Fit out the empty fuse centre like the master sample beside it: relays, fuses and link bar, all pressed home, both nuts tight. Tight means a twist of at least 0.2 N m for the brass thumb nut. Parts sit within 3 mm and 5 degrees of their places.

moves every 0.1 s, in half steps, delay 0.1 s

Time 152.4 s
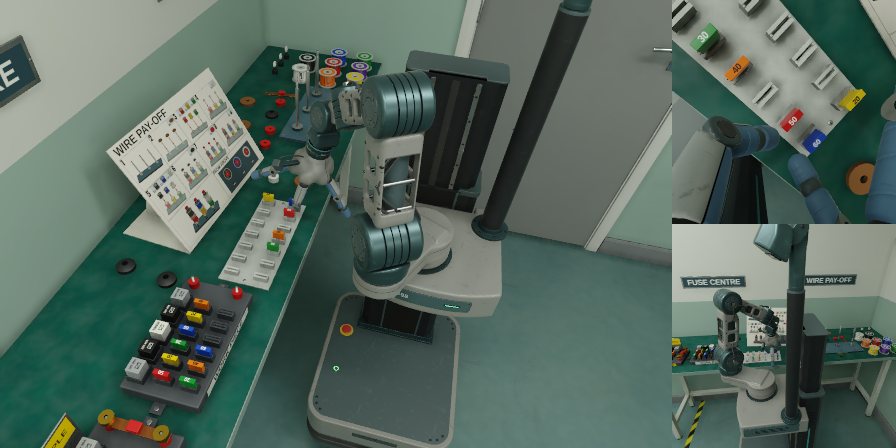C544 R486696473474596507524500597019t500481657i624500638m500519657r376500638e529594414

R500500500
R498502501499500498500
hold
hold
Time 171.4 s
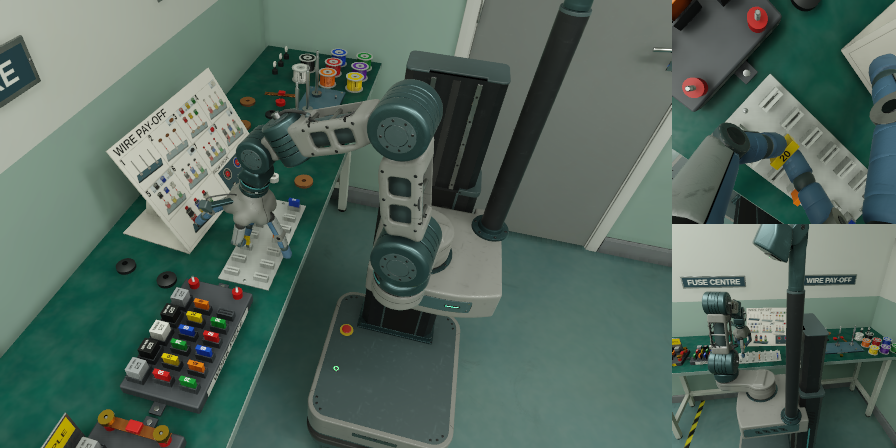C544 R457691430478597508525498597001t500490656i603500653m500510657r397500654e531594403

R485502376
R484502382i497500501r502500501
R488506399501500502500r505500502
R491516425
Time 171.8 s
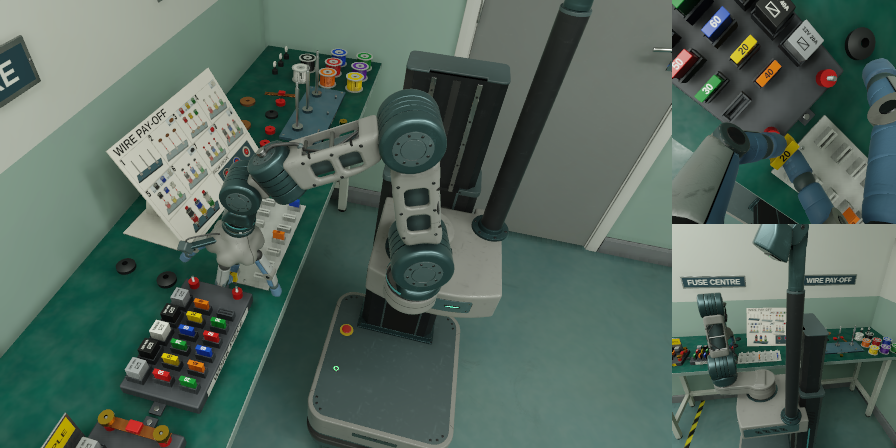C544 R454692404479597509525497597001t500490656i599500655m500510657r398500653e532595397

R495520455
R496514483
R497508497
R500502500
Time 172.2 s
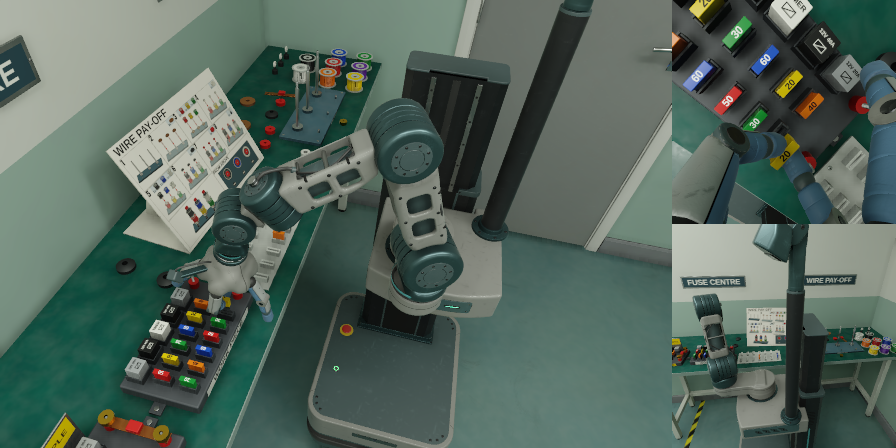C544 R452695393479597510526496597001t500490656i597500656m500510657r403500656e529597393

hold
hold
R500506500t500527480m500458461
R500514500502500499500t500528479m500457460
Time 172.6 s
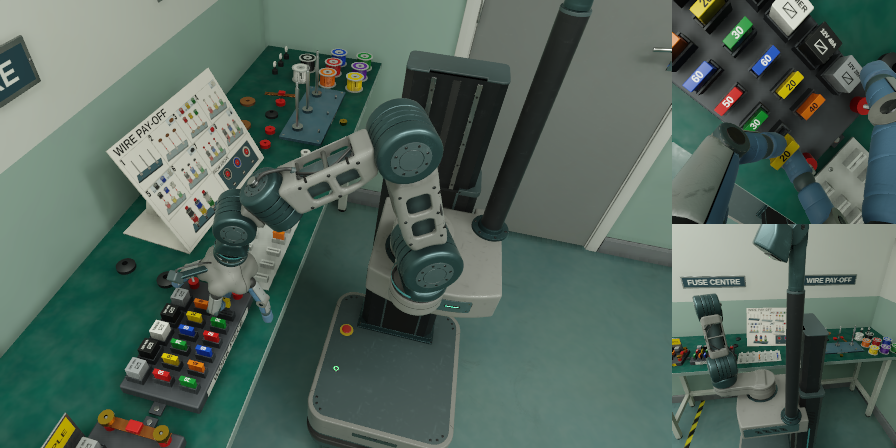C544 R452695393478597509525496597001t500490656i597500656m500510657r403500656e529597394

R503520500m500457459
R502522499
R500522500
R500522500
